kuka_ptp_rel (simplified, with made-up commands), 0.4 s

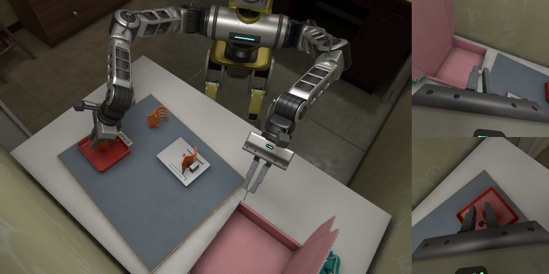R joints 117 37 -122 63 -99 82 -95, 610 -413 87, 27 -50 -82, -88 -47 0, 20. L joints 120 11 -117 47 -69 43 -164, 724 70 226, 77 -28 -57, -34 -94 0, 11. Torso joints 260. Base. Camera 1003 -12 868, -52 -6 -85, -18 98 4

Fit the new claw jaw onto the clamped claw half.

R: PTP_REL {A1 3.02, A2 -0.29, A3 0.80, A4 2.91, A5 0.74, A6 3.54, A7 1.36}
L: GRIP(0.0)
